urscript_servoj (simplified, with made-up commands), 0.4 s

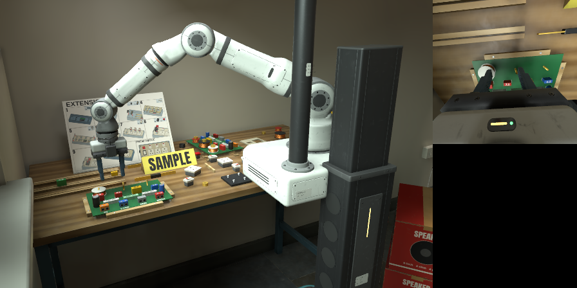R joints -67 58 72 0 50 63, 325 612 73, 0 0 -100, 5 -100 0, 57. Torso joints 572. Base. Camera -860 715 544, 88 -36 -31, -39 -92 -2
servoj([-1.1627, 1.0079, 1.2561, 0.0008, 0.8798, 1.1073])
rq_move(122)
set_torso([0.572])
set_base([0.000, 0.000, 0.0000])

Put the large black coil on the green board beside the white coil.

servoj([-1.0138, 0.8298, 1.6420, -0.0014, 0.6755, 0.9602])
rq_move(75)
set_base([0.000, 0.000, -0.0001])
